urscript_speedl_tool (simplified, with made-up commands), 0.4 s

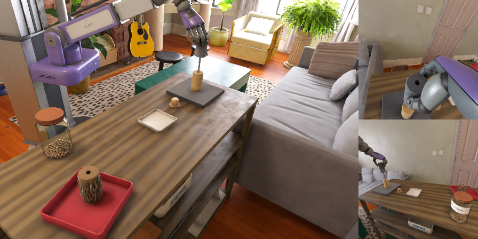R 123 305 1078, 40 91 13, 32 0 -95, 44, tips 15 16 122, 21 74 123, 4 74 123, -13 69 120, -28 70 108. Base. Camera 568, 4 56 83, 100 -7 0

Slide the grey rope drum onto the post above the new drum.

speedl(in_tool([-0.069, 0.002, 0.145, 0.00, 0.00, 0.00]), a=5)
rq_move(176)
set_thumb([0.000, 0.000, 0.000])
set_index([0.000, 0.000, 0.000])
set_middle([0.000, 0.000, 0.000])
set_ring([0.000, 0.000, 0.000])
set_little([0.000, 0.000, 0.000])
set_base([0.000, 0.000, 0.000])
